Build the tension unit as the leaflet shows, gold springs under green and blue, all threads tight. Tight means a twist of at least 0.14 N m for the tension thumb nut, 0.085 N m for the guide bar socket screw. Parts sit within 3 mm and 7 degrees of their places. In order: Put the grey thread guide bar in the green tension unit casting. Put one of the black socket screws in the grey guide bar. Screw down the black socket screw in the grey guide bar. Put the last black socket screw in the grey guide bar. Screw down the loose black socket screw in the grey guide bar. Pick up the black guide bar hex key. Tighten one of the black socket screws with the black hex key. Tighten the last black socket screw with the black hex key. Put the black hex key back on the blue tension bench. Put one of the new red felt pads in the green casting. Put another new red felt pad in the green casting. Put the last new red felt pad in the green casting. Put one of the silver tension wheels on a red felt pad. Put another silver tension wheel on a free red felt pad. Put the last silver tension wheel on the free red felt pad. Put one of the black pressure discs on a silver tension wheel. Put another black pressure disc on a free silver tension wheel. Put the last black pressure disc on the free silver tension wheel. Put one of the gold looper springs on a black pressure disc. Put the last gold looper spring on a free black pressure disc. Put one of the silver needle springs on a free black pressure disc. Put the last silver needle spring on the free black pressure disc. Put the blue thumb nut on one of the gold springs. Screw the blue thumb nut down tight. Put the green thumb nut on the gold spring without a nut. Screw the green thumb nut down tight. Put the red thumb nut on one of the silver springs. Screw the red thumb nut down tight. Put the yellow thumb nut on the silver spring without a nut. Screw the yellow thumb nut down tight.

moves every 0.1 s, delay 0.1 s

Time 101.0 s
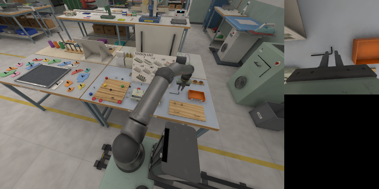C550 R590674409500600500597500476019e527584352

R500519501
R501524501
R501522500
R500515500
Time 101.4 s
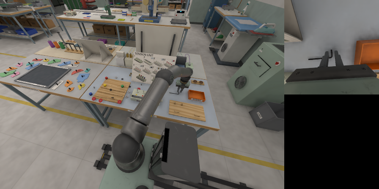C550 R590681410500600500597500476019e528588353

hold
R500501500
R500501500500500500493
hold
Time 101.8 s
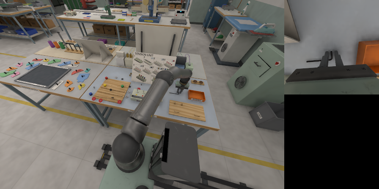C550 R590684409500600500597500476015e529590353

R500501500500500500495
hold
R500501500500500500497
hold
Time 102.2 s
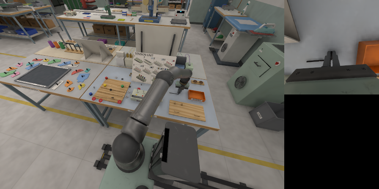C550 R590684409500600500597500476005e529590353

hold
hold
R498491500
R494481499e490485501
R482475497
